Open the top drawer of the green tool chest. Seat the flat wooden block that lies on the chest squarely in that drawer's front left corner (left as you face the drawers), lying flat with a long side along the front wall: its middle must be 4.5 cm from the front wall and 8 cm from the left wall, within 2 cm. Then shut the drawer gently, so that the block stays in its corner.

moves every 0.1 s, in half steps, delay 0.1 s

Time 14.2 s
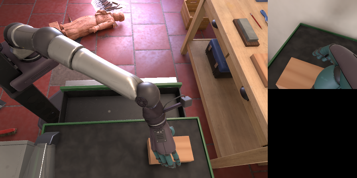C561 R539650275545589504504502400096t515488623i521606624m504606625r488607622l472604602e435600345

hold
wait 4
R498500503
hold
R498498503
hold
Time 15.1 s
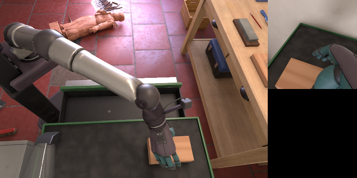C561 R539651274545589504504503400096t515488623i521606624m504606625r488607622l472604602e435601344

hold
R498512503
R498526503
R496538502
R497542501
R497544501
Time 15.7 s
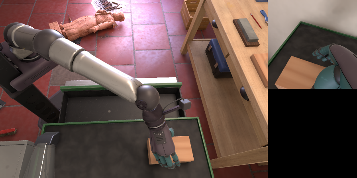C561 R539654275545589504504502400096t515488623i521606624m504606625r488607622l472604602e435601344

R497544501500498500500
R496542502
R496536502
R496524502
Rl500498501
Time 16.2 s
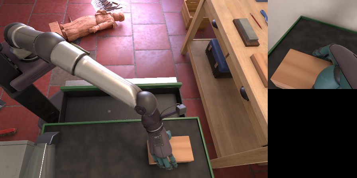C561 R539663275545589504504502400096t515488623i521606624m504606625r488607622l472604602e435603343

hold
hold
hold
Rl499499501
Rt500517502i500489501m500488500r500488500l499501500
hold
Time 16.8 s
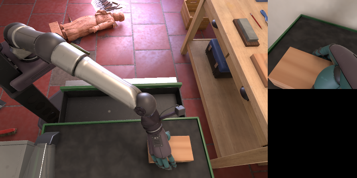C561 R538665275545589504505502400096t515487623i521606624m504606625r488607622l473604602e435604343

Rt500512501i500487500m500489500r500488500
Rt500502501i500500501m500501500r500501500
Rt500519502i500492502m500497500r500498500l500497502
Rt501539500i500483502m500492500r500496500
Rt502551496i499475501m500487500r500493501l500497502
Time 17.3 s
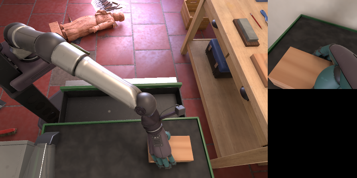C561 R539665275545589504505502400088t515495624i521598626m504598625r487597622l472606601e435603343

Rt502549495r500493501
Ri500475501r500492501
Ri500475501r501493501
Rt500547495
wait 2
R499480502
R498462503
R498440511
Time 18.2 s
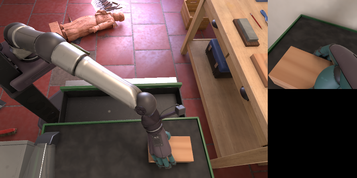C561 R539664275544590504505502400084t516498625i520597625m504597626r487597622l472605602e435603343

R498424520
R497430547
R501448577t498546495i500474501m501486499r501494500
R502470602
R504486614e498440562
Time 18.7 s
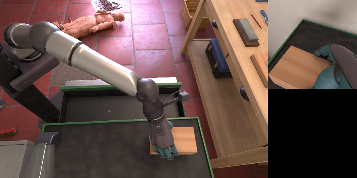C561 R539653283545589504504503400084t516498625i520598625m504597626r487597622l472605602e433596347

R504494619
R503498620r500493501
R503498620
R503498620
R503498620
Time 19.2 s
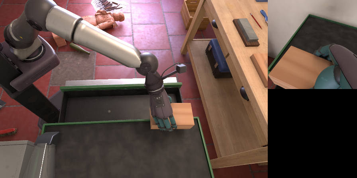C561 R541653307545589504504502400084t515498625i520598625m504597626r487597622l472605602e432584360

R503498620
R501502619
R502508613e506486560
R501528592e514498548
R503548562e521510536
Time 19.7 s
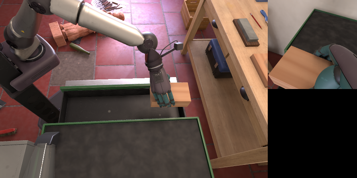C561 R542654332545589504504502400084t515498625i520598625m504597626r487597622l472605602e433579372

R501556533
R499554513
R497532505
hold
R496500500
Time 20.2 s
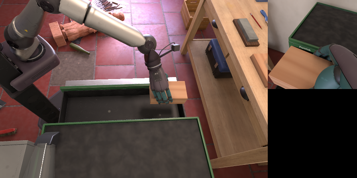C561 R543665338545589504504502400084t515498625i520598625m504597626r487597622l472605602e437581377

hold
hold
hold
Rt498546495r501493500
R495492497
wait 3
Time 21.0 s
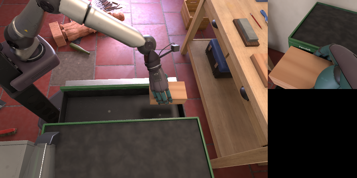C561 R543665338545589504504502400084t514498624i520597625m504597626r487597622l472605602e437582377

hold
R496516500
R497538501500498500500
R496560502500496500500
R496570502500494500500i501474501r501492501l499498501
R496574502500494500500
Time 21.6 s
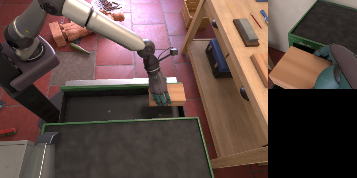C561 R543672338545589505506502400084t514498624i520597625m504597626r487597622l472605602e438583377

R496576502500494500500
R496576502500494500500
R498572503501494498500
R501560503
R504546500e523532509
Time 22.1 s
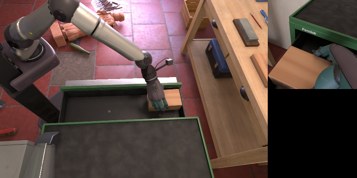C561 R543688338545589507510503401084t515498624i521597626m504597625r488597622l472605602e444590377

R506534501t499547495m501487500r500494500
R506524501
R502514501
R500504500
R497502498500500500500r501493501
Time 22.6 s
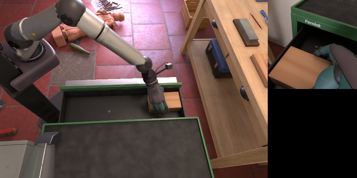C561 R545695339545589507511503401084t515498624i521597626m504597626r487597622l473605602e447596378

hold
R497500498
hold
R498502499t498524501i500487502m500494500r500497500l499499501
Rt499500500i499500500m499500500r499500500l499500500
Rt500498500i500502500m500502500r500502500l500501499
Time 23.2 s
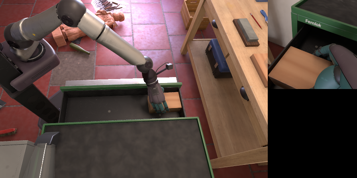C561 R545695339544590506511502401085t515497624i521597626m504597626r488597622l473605602e448596378

R496500500t500497500i500503500m500504500r500504500
Rt500494499i500507499m500508500r500507500l499501500
Rt500495499i500506499m500507500l498500500
Rt499496499i500504499r500504500l498500500
Rt500499500r500504500
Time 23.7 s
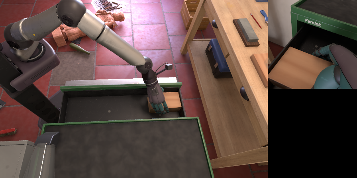C561 R545696338544589507511502401096t515488623i521604625m504604626r488603622l473605602e448596378

hold
hold
R497498501
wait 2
R499496497507502500500
R500492496513502501500
R501488494520502502500
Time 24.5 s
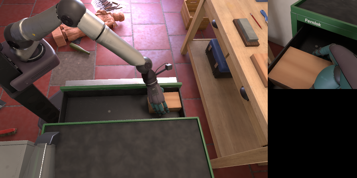C561 R545696338545589508510503401096t515488623i521606624m504606626r488607622l472605602e447596378

R502486492524504503500
R504486493527504502500
R502486492527504502500
R501486494527504502500
R501486494527504502500
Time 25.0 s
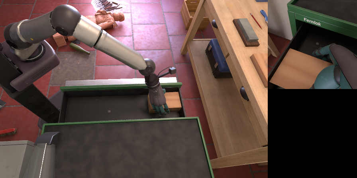C561 R546693338544587521508520402096t515488623i521606624m504606626r488607622l472605602e445597367

R501486494528504500500
R502486492528504500500
R501488494527502502500
R502488497527502502500
R500490500527500502500e486530445
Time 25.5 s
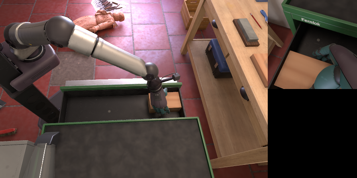C561 R546691337544582536504538408096t515488623i521606624m504606626r488607622l472605602e442600356

R500488500528500500500e484534441
R499490502527500502500e483538443
R499490506525500501500
R497492517518500501500r500499500
R495496527512500500500
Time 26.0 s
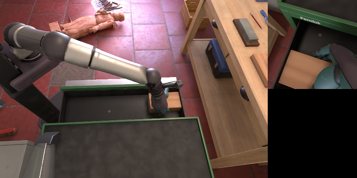C561 R547689338543575551504555416096t515487623i521606624m504607626r488609621l472605602e438606346

R496498535m500499500r500497501
R496498535m500498500r500496501
R498498527r499495501
Rm500497500r499494501
Rm500497500
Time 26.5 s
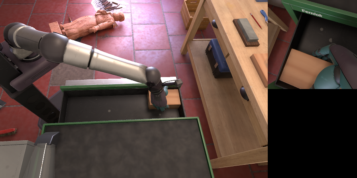C561 R546688342543572554503559419096t515487623i521606624m504608625r488609621l472605602e438605345

Rr500494502
hold
Rm500498501
hold
Rr500495502
R499486502r500494502
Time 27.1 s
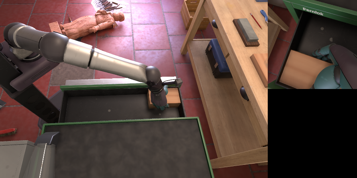C561 R546688343543572554504559419096t515487623i521606624m504606625r488608621l472605602e438605345

R497466498
R493434503491500499500
R488402516475500499500
R479394543457500502500m500501500r499496501
R469404572443498510500r499500500
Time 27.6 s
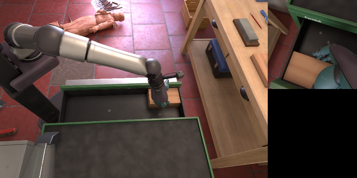C561 R546678344543576549504553415096t515487623i521606624m504605626r488603623l472605602e436599347

R459436599436498518500r500504499
R453474621433498527500t500501500
R449504637431500533500
R446520645432500536500r500501499e545508655
R443528646431500538500
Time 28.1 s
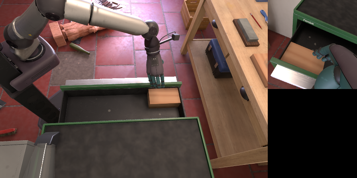C561 R537670365527596511500511401096t515488623i521606624m504606626r487606622l472605602e438584372

R443530646431500538500
R444540629431500533500
R446558603429500525500
R448576564428502515500
R451590531426502507500
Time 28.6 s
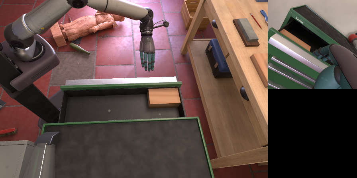C561 R525679389504593463503463407096t515488623i521606624m504606626r487606621l472605602e447594402

R453598509427502501500
R457600498428500496500
R464588486438498495500
R474566470453498497500
R483538458473500498500
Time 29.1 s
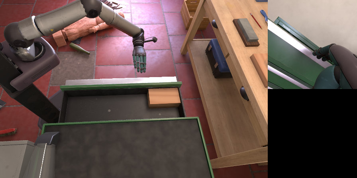C561 R517697389503564423503423436096t515488623i521606624m504606626r487606621l472605602e454620421

R491518453487500499500
R498506452
R500502453
R501500447
R501498433
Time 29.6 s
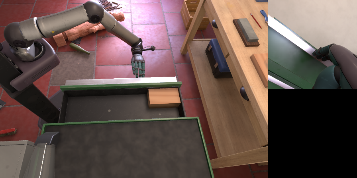C561 R516700380504557418503418443096t515488623i521606624m504604626r487606621l472605602e455627420

R502500415m500503500
R503500409m500504500
R502500406
R504500411m499505499
R503500413
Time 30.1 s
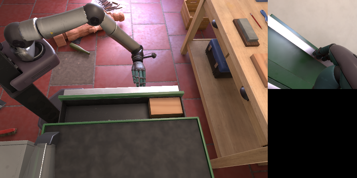C561 R516700364504556418503417444096t515488623i521606624m505604626r487606621l472605602e457625414

R503500413m499506499
R501498412
R502498410
R501498417m499506500
R500498426m499507500
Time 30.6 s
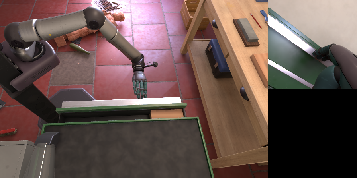C561 R517700347504557418503418443096t515488623i521606624m504605625r487606621l472605602e458624406

R500498442
R499498455m499507499
R499498462
R499498467
R499496467
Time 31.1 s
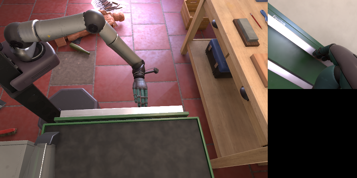C561 R518700337504557418503418443096t515488623i521606624m504606626r487606621l472605602e459624400

R498496468
R498496468
R498498468
R498498468
R498498468
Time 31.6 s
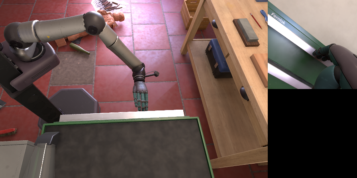C561 R518700332504557418503418443096t515488623i521606624m504606626r487606621l472605602e459624397

R499496474
Rm500500499
Rm501496500
R499500497m501496501
R498500499m501496501
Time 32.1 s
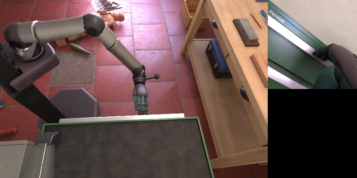C561 R518700328504557418503418443096t515488623i521606624m504609624r487606621l472605602e459624395

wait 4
Rm500501500
hold
hold
R495490516
R496482535
R495472560
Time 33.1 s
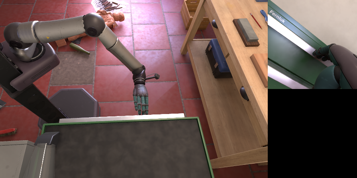C561 R518700328504557418503418443096t515488623i521606624m504607625r487606621l472605602e459624395

R494464576
R492460584
R492460584
R494466573e487474541
R494474557
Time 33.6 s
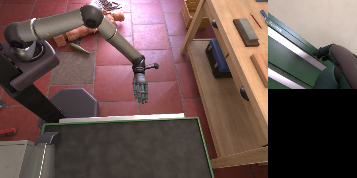C561 R517693343504557418503418443096t515488623i521606624m504607625r487606621l472605602e457617402

R496484535
hold
hold
hold
hold
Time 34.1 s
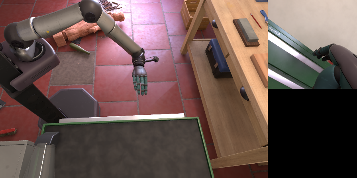C561 R517690350504557418503418443096t515488623i521606624m504607625r487606621l472605602e456615407

hold
hold
hold
hold
hold
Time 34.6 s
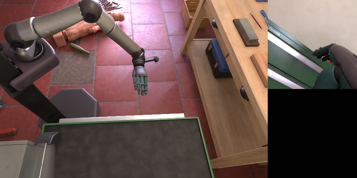C561 R517690351504557418503418443096t515488623i521606624m504607625r487606621l472605602e456615407

hold
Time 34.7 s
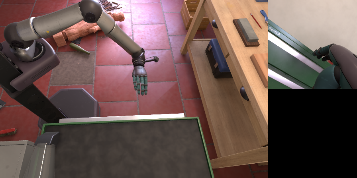C561 R517690350504557418503418443096t515488623i521606624m504607625r487606621l472605602e456615407

hold
hold
hold
hold
hold
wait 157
done
